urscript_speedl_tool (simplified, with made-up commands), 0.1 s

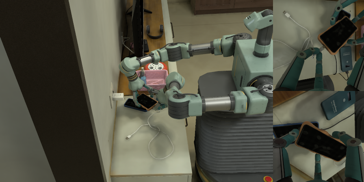R -40 1199 1397, 31 94 -9, 52 -25 -82, 97, tips 0 -66 147, 45 25 147, -46 23 147. L 36 1170 1282, -40 90 18, -39 -35 85, 68, tips 0 112 126, 6 -2 146, -8 -2 146. Base. Camera 1280, -4 63 77, 100 7 0

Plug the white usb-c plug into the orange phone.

right: speedl(in_tool([0.000, 0.000, 0.000, 0.00, 0.00, 0.00]), a=5)
right: rq_move(109)
right: set_thumb([0.000, 0.000, 0.000])
right: set_index([0.000, 0.000, 0.000])
right: set_middle([0.000, 0.000, 0.000])
left: speedl(in_tool([-0.001, 0.011, -0.011, 0.00, 0.00, 0.00]), a=5)
left: rq_move(123)
left: set_thumb([0.000, 0.000, 0.000])
left: set_index([0.000, 0.000, 0.000])
left: set_middle([0.000, 0.000, 0.000])
set_base([0.000, 0.000, 0.00])
